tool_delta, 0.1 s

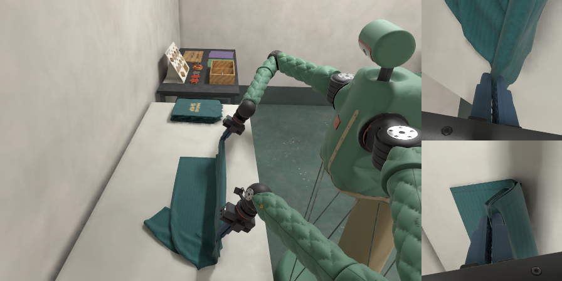R 76 788 1266, -53 85 3, 85 53 -5, 4. L 45 788 646, -53 85 3, 84 53 -4, 4. Base. Camera 936, 1 54 84, 100 -1 0

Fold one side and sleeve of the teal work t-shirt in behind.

R501539513504500499498 L500538512504499500496 B500500500
